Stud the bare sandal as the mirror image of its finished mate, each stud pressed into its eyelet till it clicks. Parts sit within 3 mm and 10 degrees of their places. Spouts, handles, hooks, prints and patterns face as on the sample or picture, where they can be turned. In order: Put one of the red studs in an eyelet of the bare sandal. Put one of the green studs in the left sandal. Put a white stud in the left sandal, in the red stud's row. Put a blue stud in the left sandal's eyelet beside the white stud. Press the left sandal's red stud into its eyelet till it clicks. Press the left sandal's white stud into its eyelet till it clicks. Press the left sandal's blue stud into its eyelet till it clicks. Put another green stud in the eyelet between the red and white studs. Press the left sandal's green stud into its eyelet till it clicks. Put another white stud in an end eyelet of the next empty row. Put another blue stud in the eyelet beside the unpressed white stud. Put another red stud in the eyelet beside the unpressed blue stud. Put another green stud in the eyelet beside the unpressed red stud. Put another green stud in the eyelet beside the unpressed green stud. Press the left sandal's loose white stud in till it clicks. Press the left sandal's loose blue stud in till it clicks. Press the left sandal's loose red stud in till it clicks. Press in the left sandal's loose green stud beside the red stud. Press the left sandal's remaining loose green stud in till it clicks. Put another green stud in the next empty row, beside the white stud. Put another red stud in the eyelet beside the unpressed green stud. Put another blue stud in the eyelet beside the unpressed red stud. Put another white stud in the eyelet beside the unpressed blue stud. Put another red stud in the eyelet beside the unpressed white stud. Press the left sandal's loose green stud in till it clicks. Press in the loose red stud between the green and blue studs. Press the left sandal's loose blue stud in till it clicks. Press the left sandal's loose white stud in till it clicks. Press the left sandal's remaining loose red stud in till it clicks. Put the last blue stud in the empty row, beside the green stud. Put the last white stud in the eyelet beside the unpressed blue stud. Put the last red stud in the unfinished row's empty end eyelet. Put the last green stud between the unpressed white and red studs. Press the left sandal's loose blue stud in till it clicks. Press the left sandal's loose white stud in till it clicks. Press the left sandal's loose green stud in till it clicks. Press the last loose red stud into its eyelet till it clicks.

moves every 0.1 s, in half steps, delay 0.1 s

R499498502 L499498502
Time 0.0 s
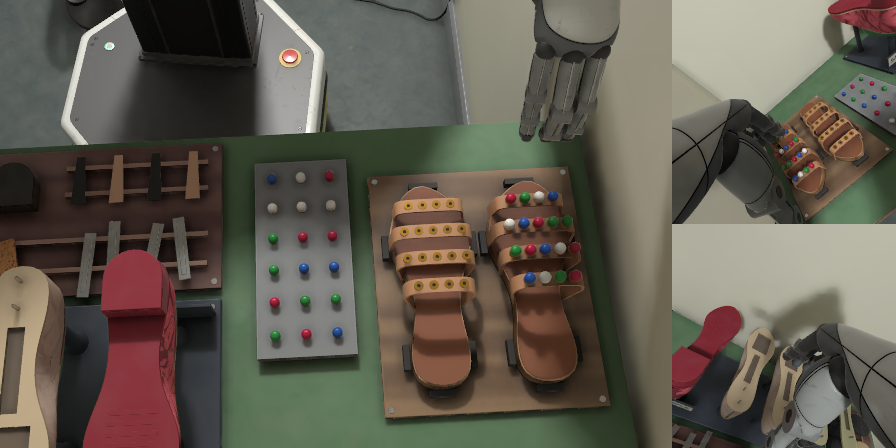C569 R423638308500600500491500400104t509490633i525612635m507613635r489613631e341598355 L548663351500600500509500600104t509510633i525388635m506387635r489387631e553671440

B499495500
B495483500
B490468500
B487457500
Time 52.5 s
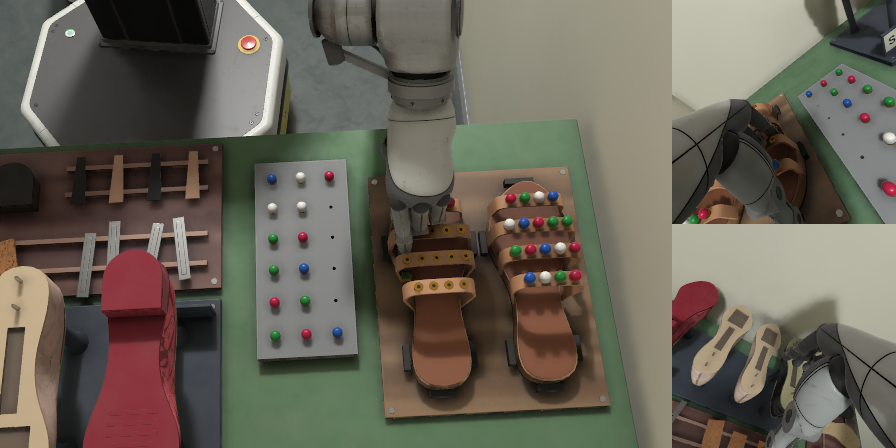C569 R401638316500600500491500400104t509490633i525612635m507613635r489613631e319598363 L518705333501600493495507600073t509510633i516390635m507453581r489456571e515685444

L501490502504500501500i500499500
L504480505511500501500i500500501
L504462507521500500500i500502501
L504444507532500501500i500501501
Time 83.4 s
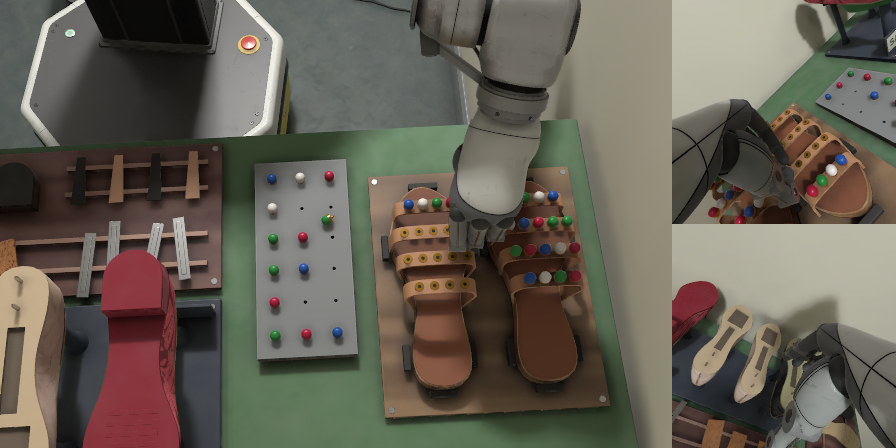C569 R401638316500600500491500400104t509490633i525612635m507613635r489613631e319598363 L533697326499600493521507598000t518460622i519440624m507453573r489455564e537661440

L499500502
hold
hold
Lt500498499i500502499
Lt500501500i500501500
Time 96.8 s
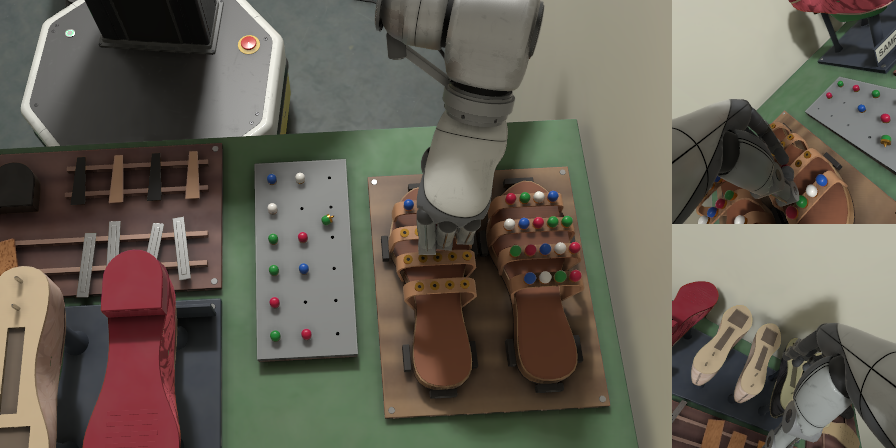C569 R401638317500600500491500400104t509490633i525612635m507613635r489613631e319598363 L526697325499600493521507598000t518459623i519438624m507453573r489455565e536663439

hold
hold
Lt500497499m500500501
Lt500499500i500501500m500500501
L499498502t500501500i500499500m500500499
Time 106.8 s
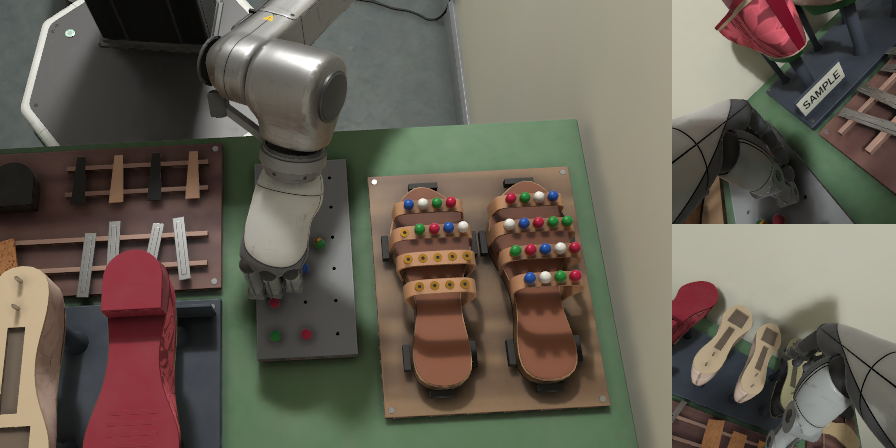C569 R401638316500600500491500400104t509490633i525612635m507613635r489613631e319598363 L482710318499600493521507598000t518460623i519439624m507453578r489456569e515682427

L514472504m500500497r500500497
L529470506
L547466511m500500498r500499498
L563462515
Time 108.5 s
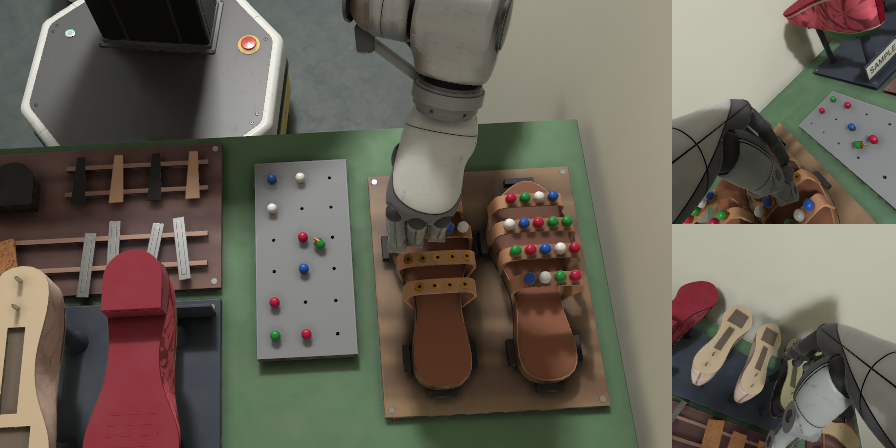C569 R401638316500600500491500400104t509490633i525612635m507613635r489613631e319598363 L518693324499600493521507598000t518459623i520438624m507453573r489455565e535664437

L497516505
L497516505
L499510502
L498506501
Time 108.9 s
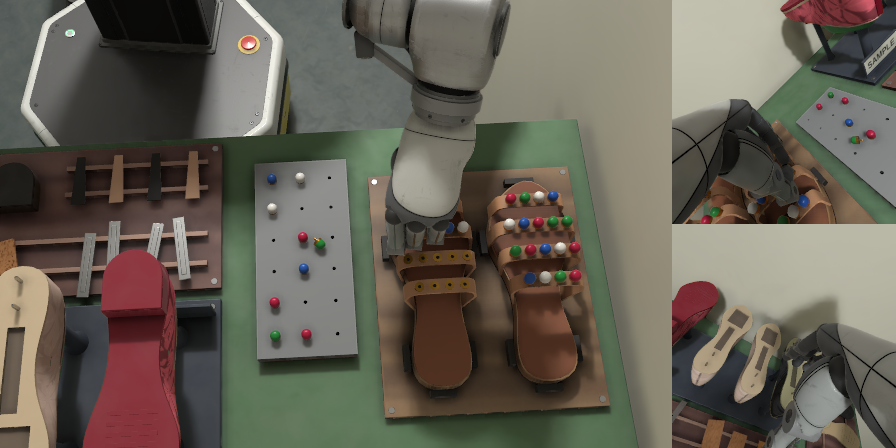C569 R401638316500600500491500400104t509490633i525612635m507613635r489613631e319598363 L518696325499600493521507598000t518459623i520438624m507453573r489455565e534665438

L499504502
hold
hold
L498498501t501496499i500504498m500500501
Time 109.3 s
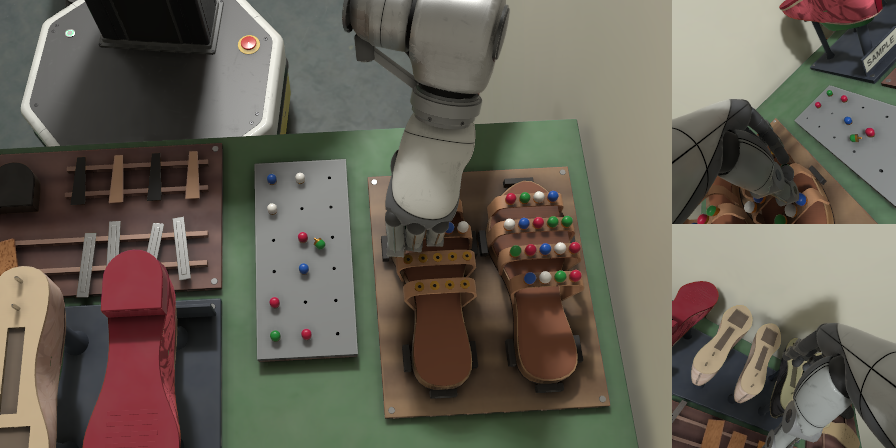C569 R401638316500600500491500400104t509490633i525612635m507613635r489613631e319598363 L518697325499600493521507598000t518459622i520438624m507453573r489455565e534666438

hold
Lt500497499i500503498
Lt500499500i500501500m500500499
Lt500500499i501500500
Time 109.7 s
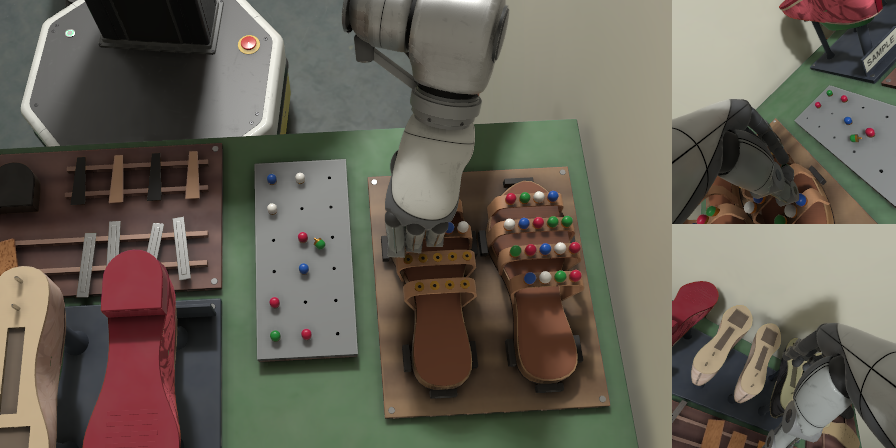C569 R401638317500600500491500400104t509490633i525612635m507613635r489613631e319598363 L518697325499600493521507598000t518459623i519438624m507453574r489455565e533666438

L499498502t500501499i500499500
Lt500501500i500498500
Lt500502500i500498500
Lt500503500i500498500m500500502r500500501
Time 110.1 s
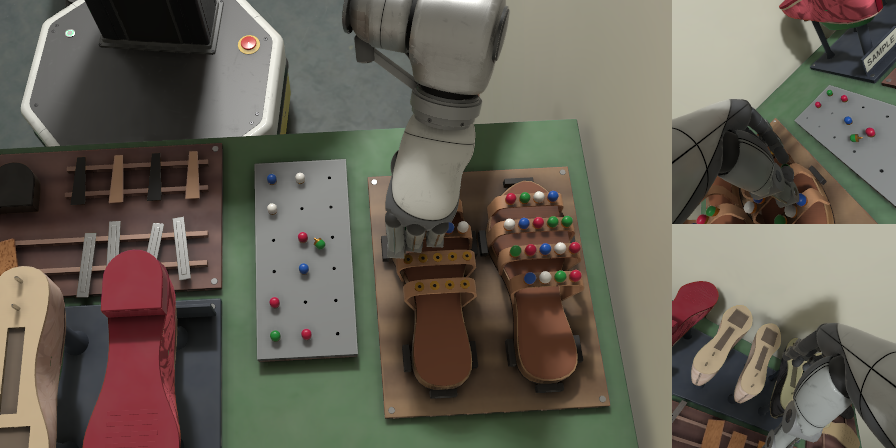C569 R401638316500600500491500400104t509490633i525612635m507613635r489613631e319598363 L518697325499600493521507598000t518460622i519437624m507453573r489455565e533666438

L497490503m500500504r500501503
L501482502t500498500i499502500m500500507r500501506
L515478500t501496500i500505500
L532480501
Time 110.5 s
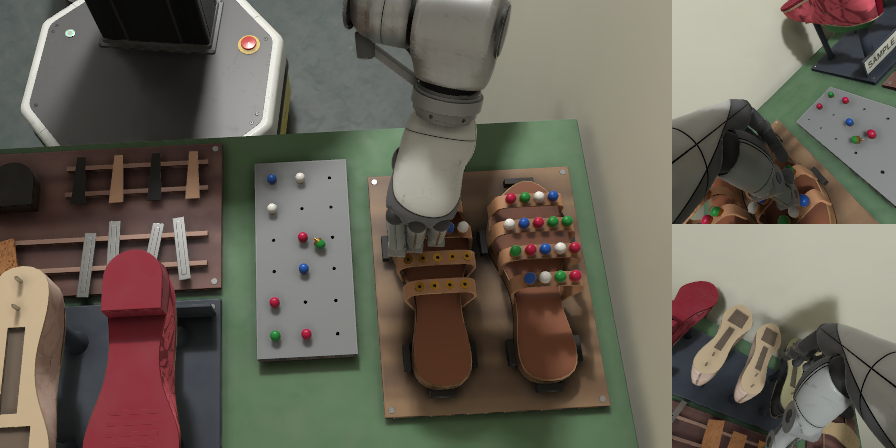C569 R401638316500600500491500400104t509490633i525612635m507613635r489613631e319598363 L519695325499600493521507598000t518461622i519436624m507453578r490457570e534665438

L554486501t501495500i501506500
L567494501t501496500i501505499
L558502500t500499500i500502499
L538506502t500497499i500504498r500500499
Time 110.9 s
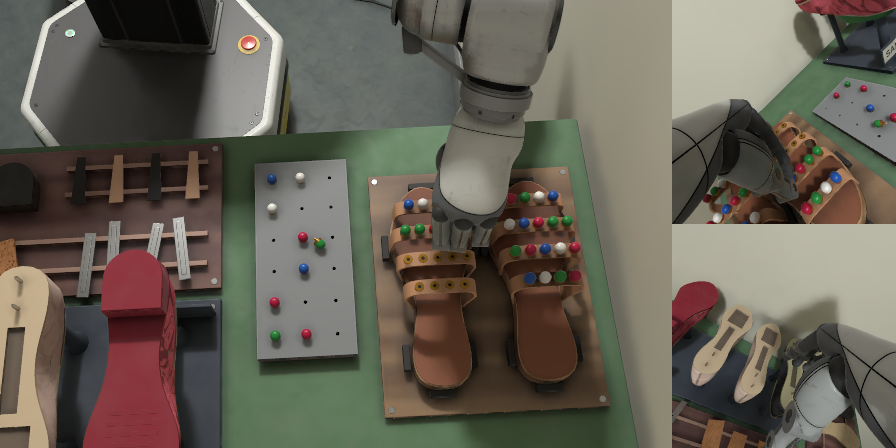C569 R401638316500600500491500400104t509490633i525612635m507613635r489613631e319598363 L531694324499600493521507598000t519456622i520442624m507453580r489456571e537661439

L517508501t501494498i501507497m500500497r500500497
L503508503t501492497i502508496
L499510502t500498499i500503499m500500496r500500497
L499514502t500498499m500500497r500500497
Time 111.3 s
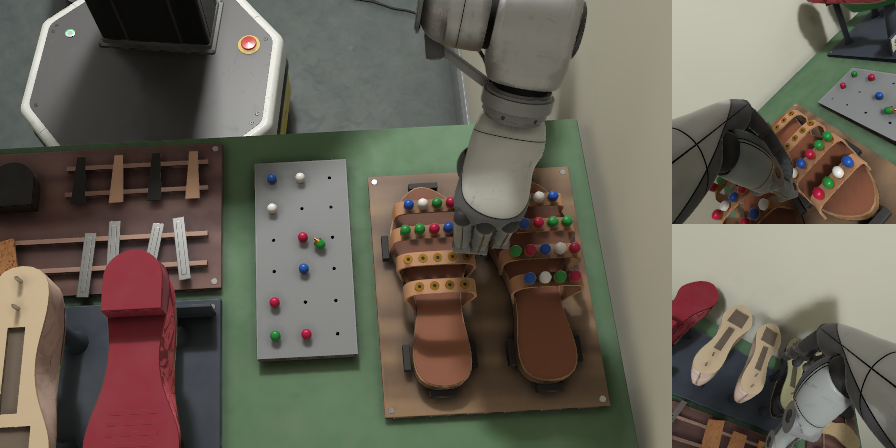C569 R401638316500600500491500400104t509490633i525612635m507613635r489613631e319598363 L534696324499600493521507598000t519455622i521444623m507453577r489456569e538660439

L499522502m500500497r500500497
L497532505i501503498r500499498
L499532504t501495500i501506497m500499497r500499498
Lt500497501i501505498r500499498
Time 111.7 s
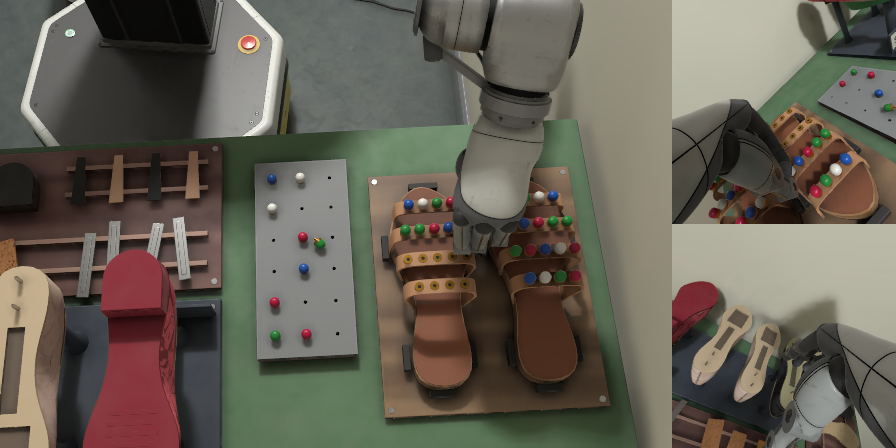C569 R401638317500600500491500400104t509490633i525612635m507613635r489613631e319598363 L534697325499600492521508598000t519455619i520443623m507453574r489456566e537661439

L499528502
hold
L499526502t500497500
L499508502t499499501i500503499m500500502r500500502
L496490501t499505504i500499501m500501508r500501508
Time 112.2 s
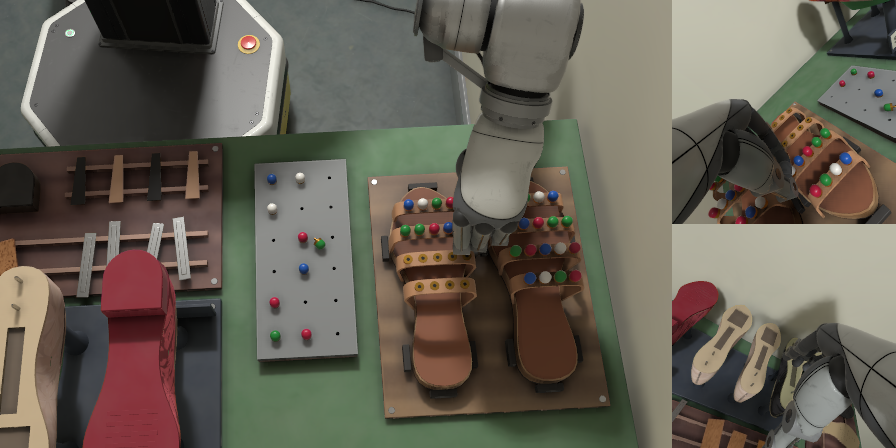C569 R401638317500600500491500400104t509490633i525612635m507613635r489613631e319598363 L534697325499600492521508598000t519455619i520443623m507452572r489455564e537661439

L490482501t500501503
L482482503t500499502r500501505
L478490504t499500500i500501499
L480502504t500497499i500505498m499500500r500500499
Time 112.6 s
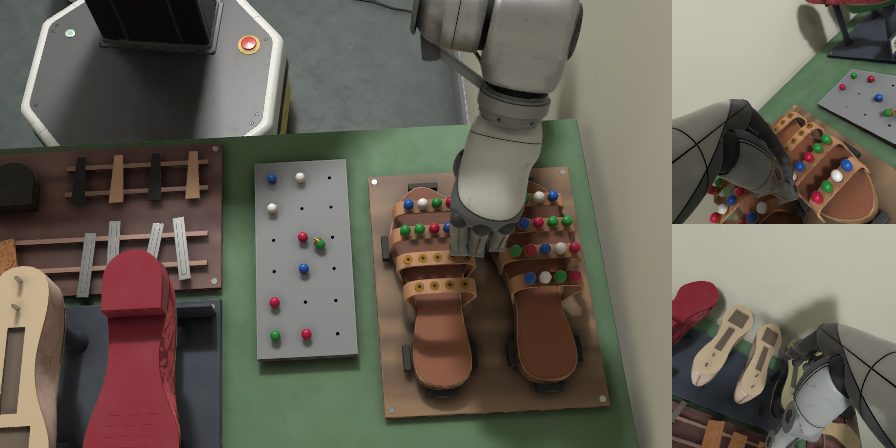C569 R401638316500600500491500400104t509490633i525612635m507613635r489613631e319598363 L533695324499600493521507598000t518457622i520441624m507453579r490456571e538660439

L488512501t500494497i501509496m500500497r500500497
L494516500t501492497i502509496r500500497
L499522502t500493498m500500496r500500497
L499532504t500496500i501505498m500500497r500500497
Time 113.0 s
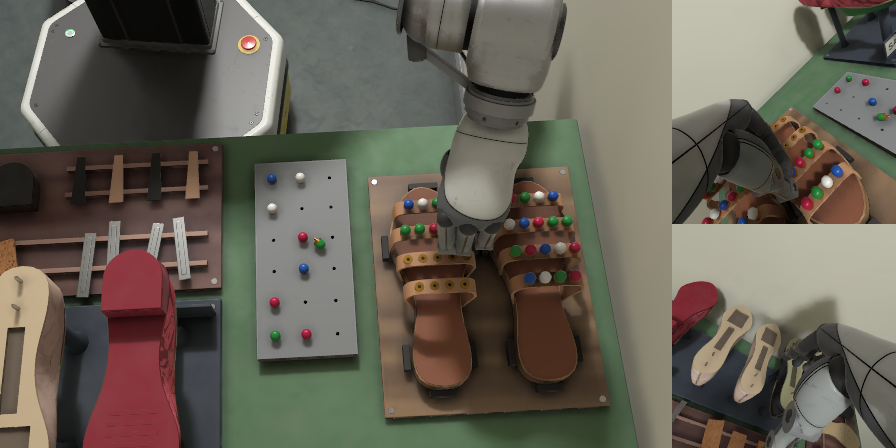C569 R401638317500600500491500400104t509490633i525612635m507613635r489613631e319598363 L530696324499600493521507598000t519455621i520444623m507453577r490456569e537661439

L499534504t500497500i500505498m500500497r500500497
Lt500498501i500505498m500500497r500500497
Lm500499498r500499498
hold
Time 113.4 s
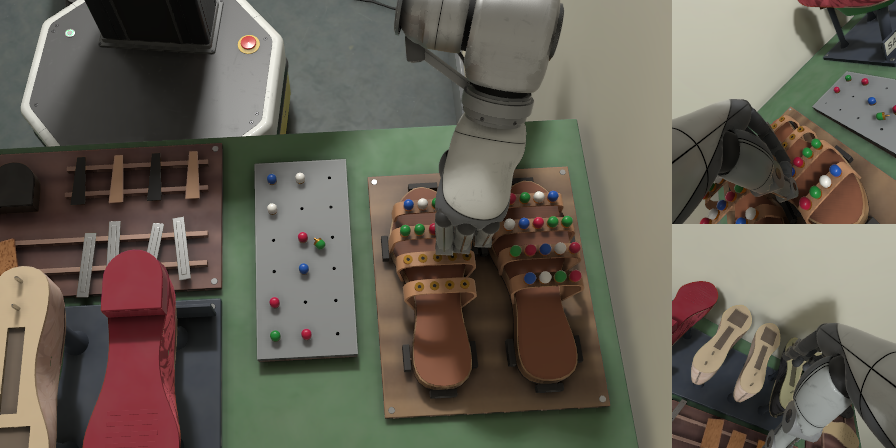C569 R400638317500600500491500400104t509490633i525612635m507613635r489613631e319598363 L530697324499600492521508597000t519455619i520443623m507453574r490456565e537662439

hold
L501536504
L501540504
L501540504
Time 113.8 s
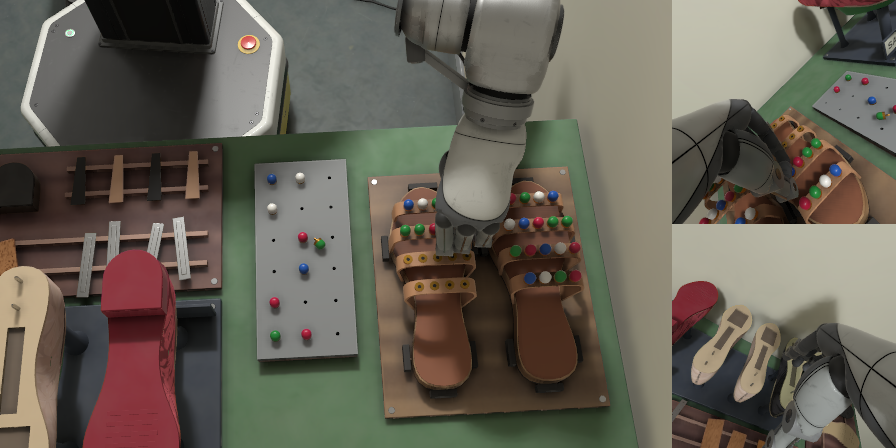C569 R401638317500600500491500400104t509490633i525612635m507613635r489613631e319598363 L530697324499600492521508597000t519455619i520443623m507452572r490456564e537662439

L499540504
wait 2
L499514504t499498502i500504499m500500501r500500501e494510500
L499490502t498506504i499498501m500501508r500501507
L492484500t499503503
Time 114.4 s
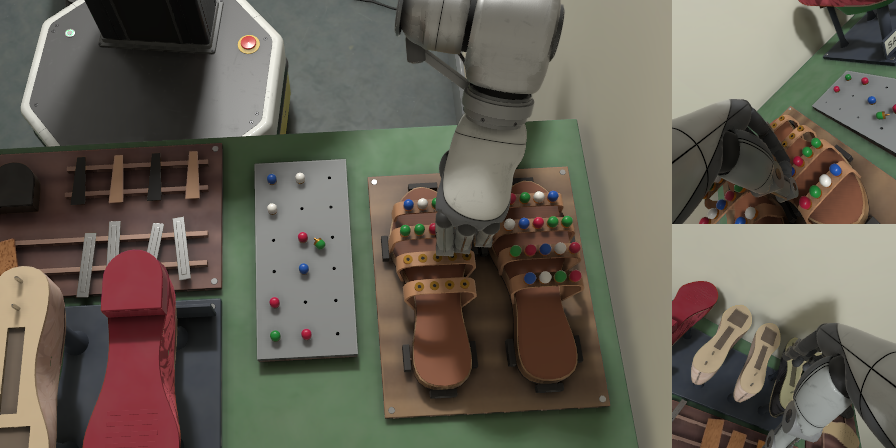C569 R401638317500600500491500400104t509490633i525612635m507613635r489613631e319599363 L530697324499600493521507598000t519454619i520443623m507452572r490455564e536662438

L484482503t500499502
L478490504
L480500504t500501500
L486510502t500498499i501505499m500500499r500500499
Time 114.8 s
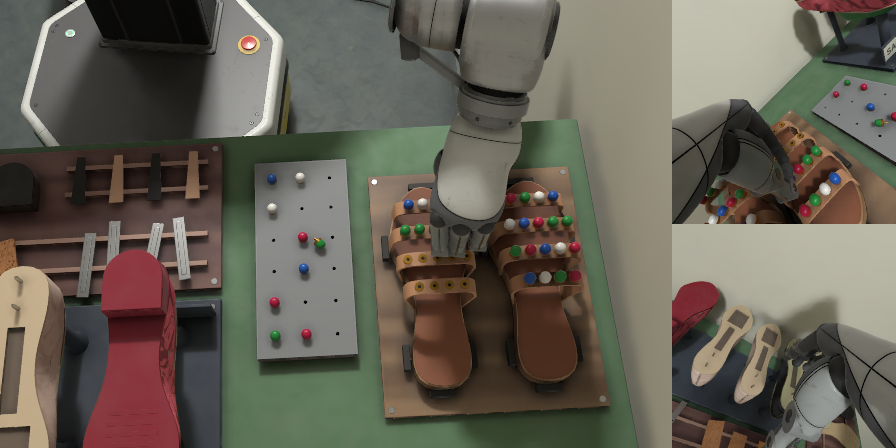C569 R401638316500600500491500400104t509490633i525612635m507613635r489613631e319598363 L528695324499600493521507598000t519456622i519441624m507453580r490457571e537662438

L496518499t500495498i501508497m500500497r500500497
L499530502t501493497i502509496m500500496
L499544504t500493499m500500496r500500497
L501546504t500496500i501504498m500500497r500500497
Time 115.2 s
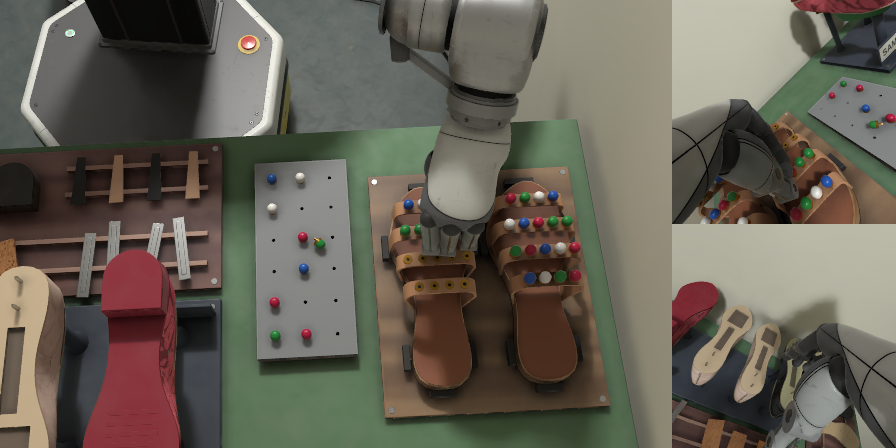C569 R401638317500600500491500400104t509490633i525612635m507613635r489613631e319598363 L526696324499600492521508598000t519456620i520443623m507453577r490456569e535663438

Lt500496501i500504499m500500497r500500497
Lm500500497r500499497
Lt500496502m500499498
L499536502t500496501
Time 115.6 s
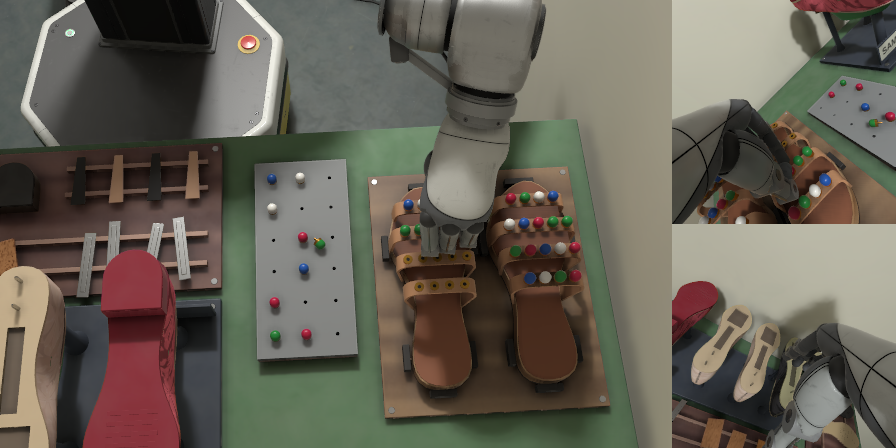C569 R400638317500600500491500400104t509490633i525612635m507613635r489613631e319598363 L526697324499600491521509597000t519456619i520442622m507453573r490456565e535664438

L501514502t500498501i500501500m500500501r500500501
L498490501t499505504i499497502m499500508r500501507
L491482498t499502504
L484482501t500500502
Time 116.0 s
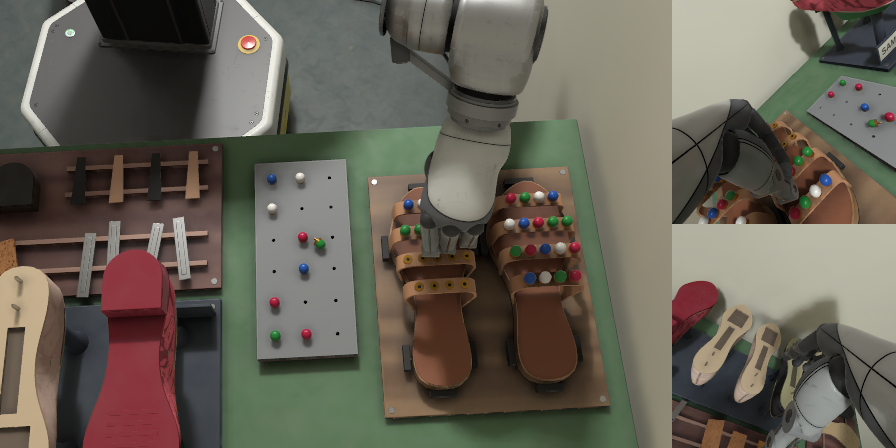C569 R401638316500600500491500400104t509490633i525612635m507613635r489613631e319599363 L526697324499600493521507598000t519457620i520442622m507453574r490456566e536663438

L478490504t501496500
L479502506t500499500i500501500
L488512501t500497499i501505498m500500499r500500499
L496518501t500495498i501508497m500500497r500500497
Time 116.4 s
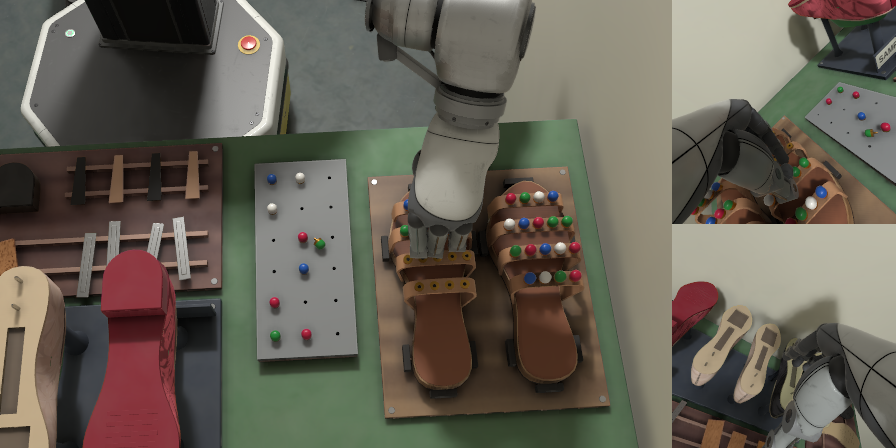C569 R401638317500600500491500400104t509490633i525612635m507613635r489613631e318598363 L523695324499600493521507598000t519456622i519439624m506453580r490456571e535664438

L501530502t500493498i501508496m500500496
L501544504t500494498i501506497m500500497r500500497
L501542502t500497501i501502499m500500497r500500497
L501542502m500500497r500500497
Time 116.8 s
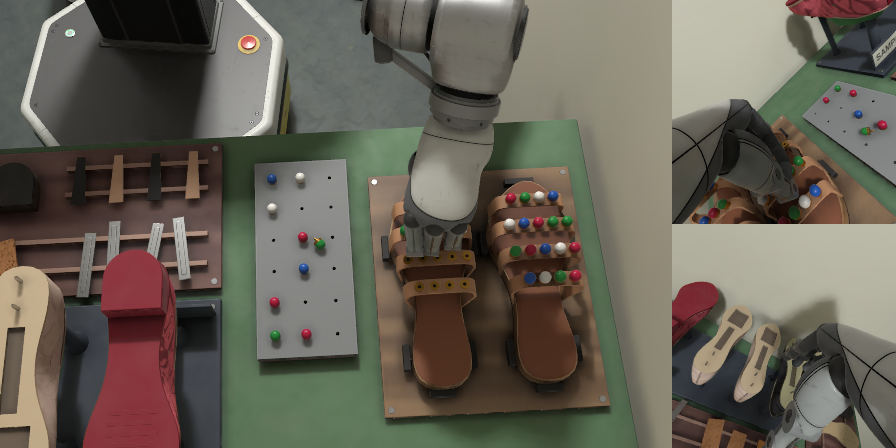C569 R401637317500600500491500400104t509490633i525612635m507613635r489613631e319598363 L523697324499600491521509597000t519455619i520442622m507453576r490456568e534665438

Lm500500497r500500497
Li500504500m500499498r500499498
L500534500t500497502i500504500
L500512500t499500502i499501501m500500501r500499501
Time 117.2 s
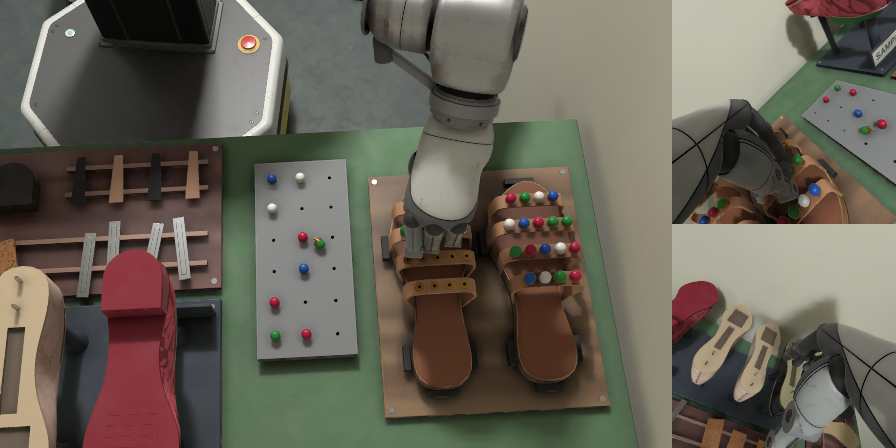C569 R400638317500600500491500400104t509490633i525612635m507613635r489613631e319599363 L523697324499600491521509597000t519455618i520441622m507453572r490456564e534665438

L498490499t499506504i499497502m500501508r500501507
L491482498t499503503
L484482501t500500503
L478490504m500499502
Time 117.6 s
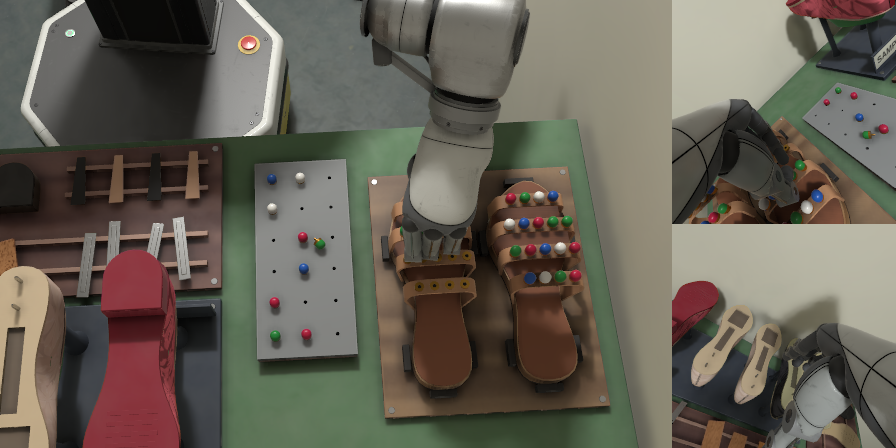C569 R401638316500600501491501400104t509490633i525612635m507613635r489613631e319599363 L522696323499600493521507598000t518459622i519438624m507454579r490457571e535664437

L481502506t501496501
L488512503t500499499i500502499
L496518501t500496498i501506498m500500499r500500499
L499530502t500494497i501509496m500500496r500500497
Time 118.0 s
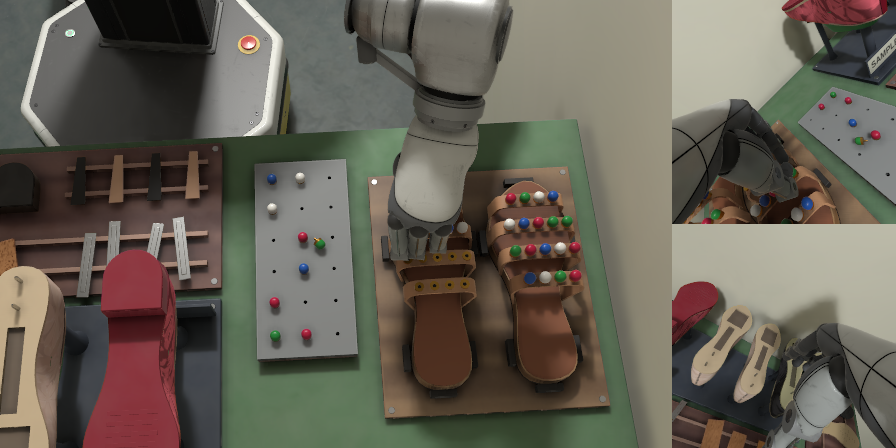C569 R401638317500600500491500400104t509490633i525612635m507613635r489613631e319598363 L519696324499600493521507598000t519455621i519439624m507453580r490457571e534665437

L499542504t500495499i501508497
L500542506t499497501m500500496r500500497
Lt499497502m500500497r500500497
Lt499498503m500500497r500500497
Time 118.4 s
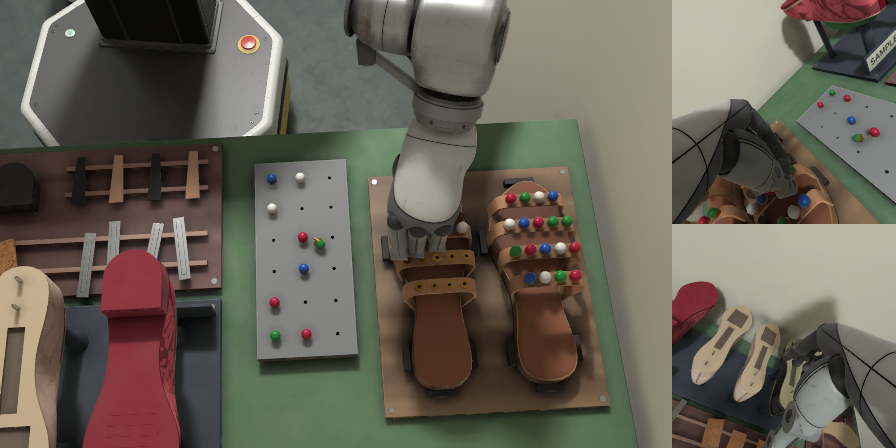C569 R400638317500600500491500400104t509490633i525612635m507613635r489613631e319598363 L519698324499600491521509597000t520451617i519439623m507453575r490457568e533666437

Lt499498503m500500497r500500497
L501534502t499498502
L500510500t499501502i501505497m499500500r499500500
L498486499t498506503i500501499m500499504r500500504e500500494
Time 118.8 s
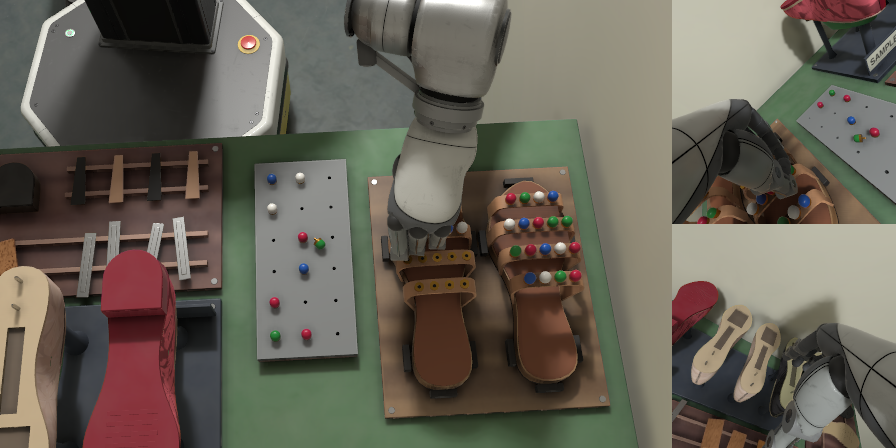C569 R401638317500600500491500400104t509490633i525612635m507613635r489613631e319599363 L519698324499600492521508598000t520451617i519440623m507453572r490457564e533666437

L490474495t497513504i499494500m500500505r500500506
L478466490t498513504i499492501r500500506
L458476479t498509502
L444494466m500500502
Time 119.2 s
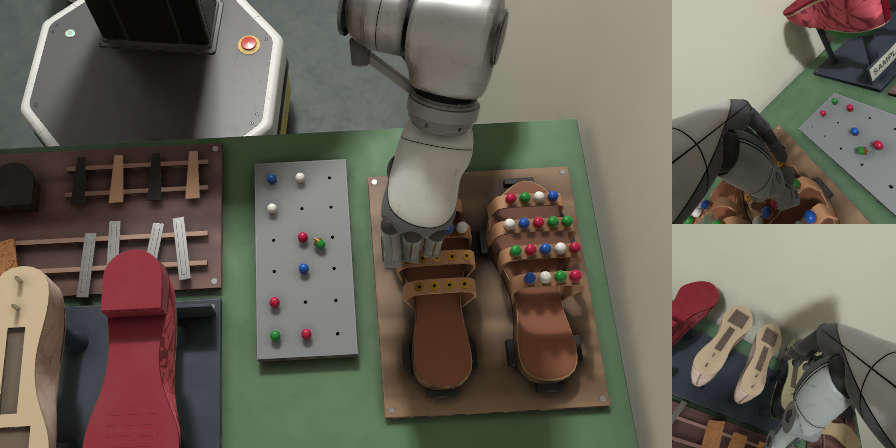C569 R401638316500600500491500400104t509490633i525612635m507613635r489613631e319598363 L516693321499600493521507598004t517464622i518434624m507453577r489457571e534665435

L435510456m500500502
L432520451m500500502
L430526452m500500502
L430526454
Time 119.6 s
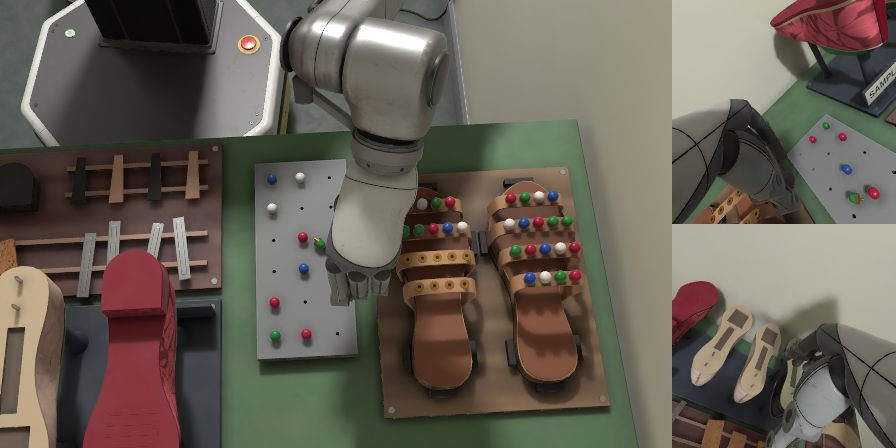C569 R401638316500600500491500400104t509490633i525612635m507613635r489613631e319598363 L502696311499600493521507598007t517466622i518432624m507453579r489457571e527669424

L431528455
L436528458
L446524466
L459518474
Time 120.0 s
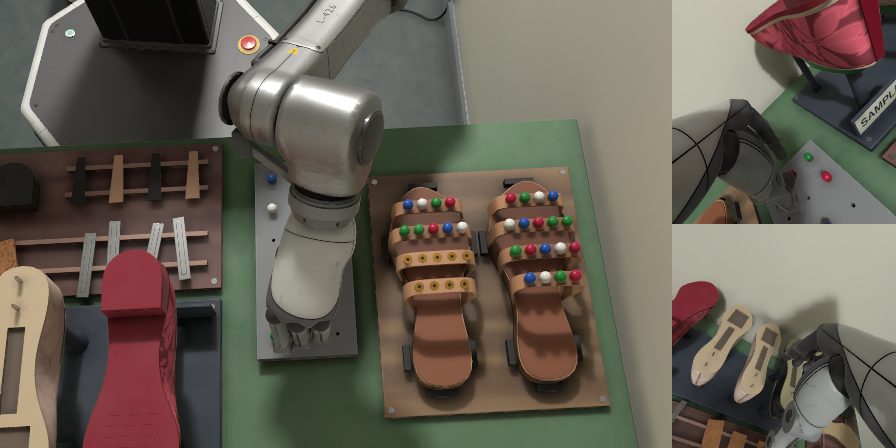C569 R401638316500600500491500400104t509490633i525612635m507613635r489613631e319598363 L488703301499600494521507598007t517466622i518432624m507453580r489457572e517674413

L475510486
L491504496
hold
hold
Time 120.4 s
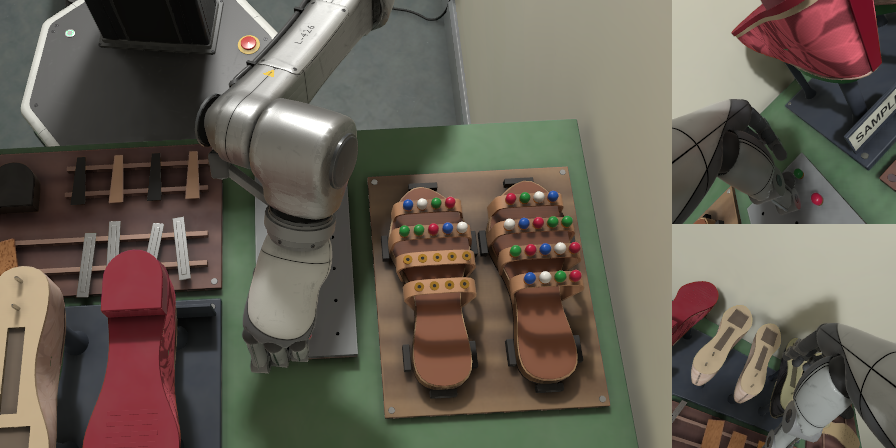C569 R401638316500600500491500400104t509490633i525612635m507613635r489613631e319598363 L484705298499600493521507598007t517466622i518432624m507453580r489457572e513675409

hold
L492510502
L488524503t500499500i500502500
L491524505t501495500i501505500
L497516503
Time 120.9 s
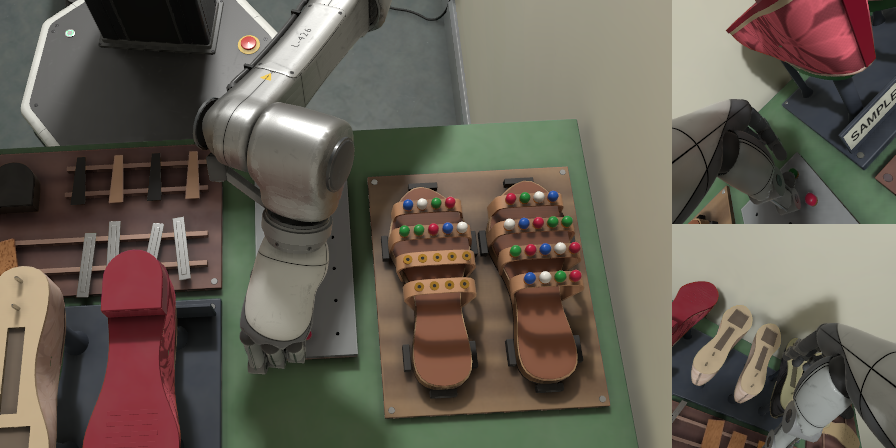C569 R401638316500600500491500400104t509490633i525612635m507613635r489613631e319598363 L483708299499600493521507598007t517466622i518432624m507453580r489457572e511677410

L499508502t501495500i501506500
Lt501495500i500505500
Li500505500
Lt500499500i500502499
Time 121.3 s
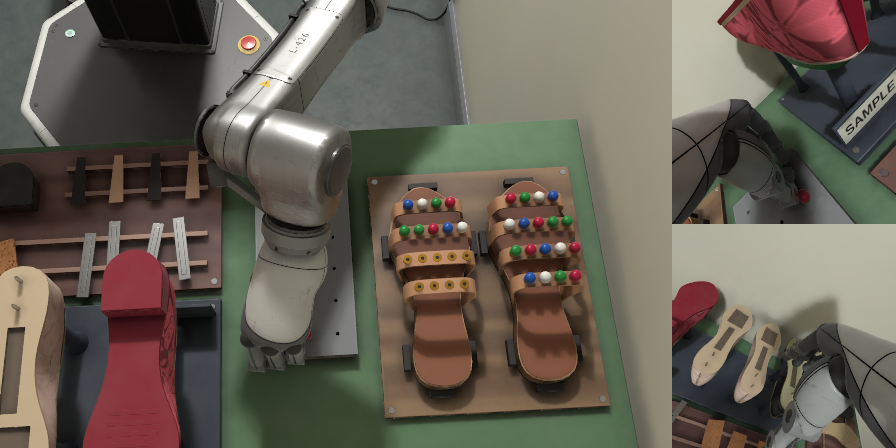C569 R401638316500600500491500400104t509490633i525612635m507613635r489613631e319598363 L483710299499600493521507598000t518461622i519438624m507453580r489457572e511677411

Lt500496498i501504497m500500498r500500498
Li501505497m500500496r500500497
L499496502t501494498i501506497r500500497
L499488502t500495498i500505498m500500496r500500497
